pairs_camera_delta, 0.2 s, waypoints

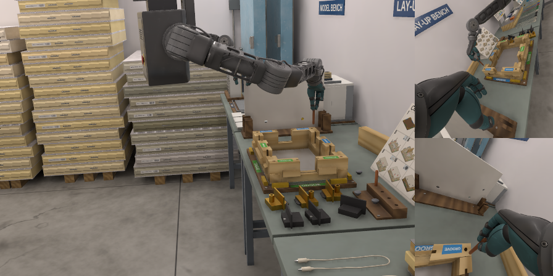R 478 -139 1853, 6 95 29, 48 -28 83, 0, tips 15 38 124, 24 53 125, 6 54 125, -10 42 58. L 178 -281 2084, 5 95 30, -79 -14 60, 53, tips 15 -13 124, 23 -80 125, 6 -81 126, -10 -40 66. Base. Camera 657, -6 -95 -30

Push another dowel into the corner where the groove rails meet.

R: position x=-1 y=+5 z=+10 rotation rx=-0.1 ry=-1.1 rz=-0.4 grip=-1 thumb thumb_x=+1 thumb_y=+6 thumb_z=-2 index index_x=-1 index_y=-4 index_z=-1 middle middle_x=+0 middle_y=-2 middle_z=-1 ring ring_x=+0 ring_y=+0 ring_z=+0 | L: position x=+0 y=+0 z=+0 rotation rx=-0.1 ry=+0.0 rz=+0.0 grip=-1 thumb thumb_x=+0 thumb_y=+0 thumb_z=+0 index index_x=+0 index_y=+0 index_z=+0 middle middle_x=+0 middle_y=+0 middle_z=+0 ring ring_x=+0 ring_y=+0 ring_z=+0 | base forward=+0 left=+0 turn_left=+0.0
